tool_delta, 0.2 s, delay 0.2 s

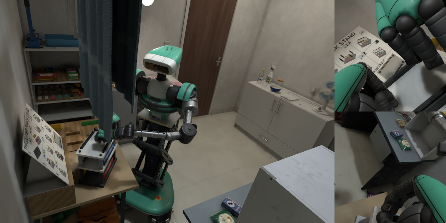R -232 764 1107, 0 100 -1, 94 0 -35, 9, tips 15 36 123, 23 58 125, 6 62 125, -10 41 61, -22 40 56. L -286 779 995, -43 90 10, 87 44 -23, 0, tips 21 -44 80, 17 -48 125, 6 -44 74, -10 -40 66, -22 -38 60. Base. Camera 1014, 6 47 88, 99 -13 0

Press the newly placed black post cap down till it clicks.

R499498504500501500511t500494501i500507501m500506501r500500499l501500500 L500505514498501500500t500499501i500502499m500500500r500500501l500500500 B500500500
